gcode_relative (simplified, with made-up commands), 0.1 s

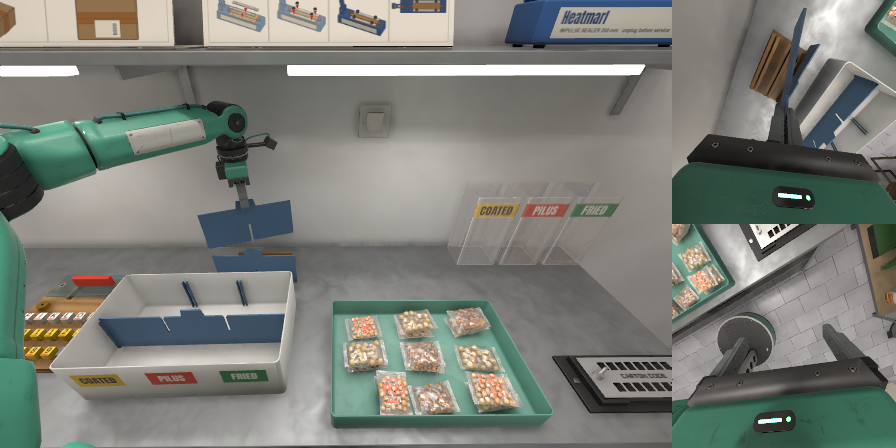R 338 -470 1129, 15 0 -99, 0 -100 1, 110. L 658 437 1082, 0 0 -100, -81 -59 -1, 3. Base. Head 17 34. Camera 139 26 1438, 79 24 -57, 29 -96 0

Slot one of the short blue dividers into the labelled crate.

T2 G91 G1 X-11.7 Y-2.5 Z0.6 A-0.2 B0.1 C3.9 S0.0
